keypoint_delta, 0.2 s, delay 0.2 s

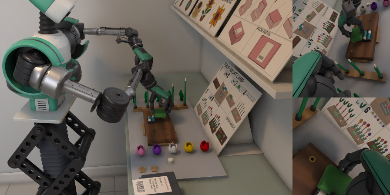R 47 638 1285, -10 99 -9, 98 11 14, 42, tips 15 17 124, 24 74 125, 7 74 125, -10 41 57, -21 40 52. L -36 539 1512, -6 100 -7, -68 1 73, 12, tips 15 -28 124, 15 -66 125, 6 -44 74, -10 -40 66, -22 -39 60. Base. Camera 723, -1 40 91, 100 2 0

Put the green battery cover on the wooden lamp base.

R472499497503498500474499490t502529492i499486497m499486496r500500500l500500499 L500500500497499504503499497t500501500i500500500m500500500r500499500l500500500
